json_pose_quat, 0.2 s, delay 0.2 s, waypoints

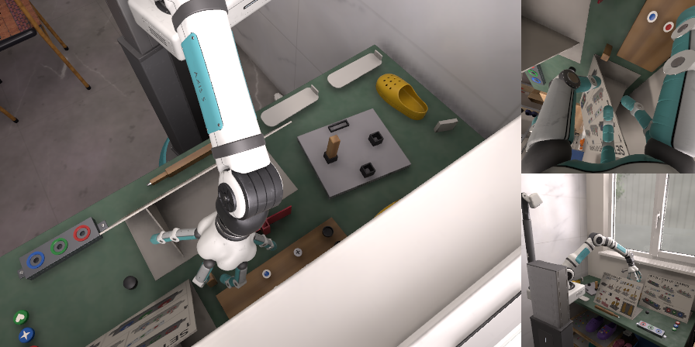R 609 -370 198, -9 -37 -92, 77 -61 17, 46, tips 0 -31 146, 112 -36 130, 18 25 147, -18 25 147, -112 -36 129. Camera 800 -388 867, -36 28 -89, 68 73 -5
{"arm": {"position": [0.609, -0.370, 0.198], "rotation": [0.152, 0.889, 0.415, -0.120], "gripper": 0.046, "thumb": [0.000, -0.031, 0.146], "index": [0.112, -0.036, 0.130], "middle": [0.018, 0.025, 0.147], "ring": [-0.018, 0.025, 0.147], "little": [-0.112, -0.036, 0.129]}}

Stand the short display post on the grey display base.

{"arm": {"position": [0.588, -0.384, 0.146], "rotation": [0.120, 0.826, 0.517, -0.193], "index": [0.112, -0.036, 0.129], "little": [-0.111, -0.036, 0.131]}}
